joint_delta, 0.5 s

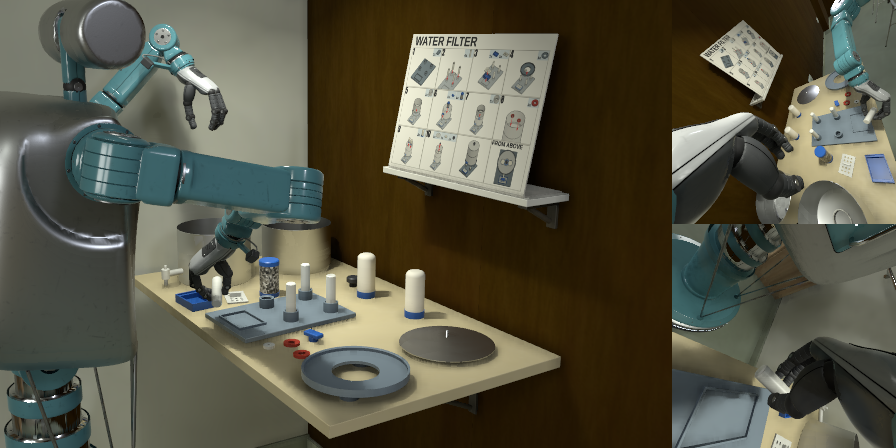R joints 88 7 -104 92 98 -43 -85, 386 119 86, 36 32 -88, -85 49 -17, 16, tips 15 30 124, 24 61 126, 6 63 125. L joints 83 62 -27 85 96 -105 -26, 487 398 414, 0 0 -100, -64 77 0, 36, tips 15 -21 125, 24 -73 125, 6 -73 126. Torso joints 252. Base. Camera -266 -1381 618, 52 82 -23, 84 -54 1

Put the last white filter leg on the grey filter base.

R498502502499504499495485t501513497i499493498m500495498 L501499499499500499500500t500500500i500500500m500500500 B503500500
